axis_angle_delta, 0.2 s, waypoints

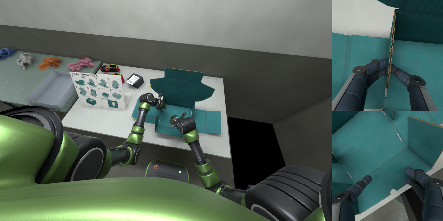R 411 -12 900, 19 -10 -98, -51 -86 -1, 73, tips 0 -44 146, 12 46 146, -12 46 146. L 578 143 844, 35 -1 -94, -2 -100 0, 0, tips 0 7 144, 12 -6 146, -12 -7 146. Base. Camera 98 13 1648, 49 9 -86, 18 -98 0

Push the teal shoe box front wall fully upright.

right position: -9.3 1.5 -3.7; rotation: -0.28 -0.57 0.77 16.0; gripper: 7.9; thumb: 0.0 -0.4 0.0; index: 0.0 0.1 0.1; middle: 0.0 0.1 0.1
left position: 0.0 0.0 -0.2; rotation: 0.06 0.97 -0.22 0.4; thumb: 0.0 -2.4 -1.4; index: 0.0 2.0 -1.1; middle: 0.0 1.8 -1.0
base: 0.0 0.0 0.0
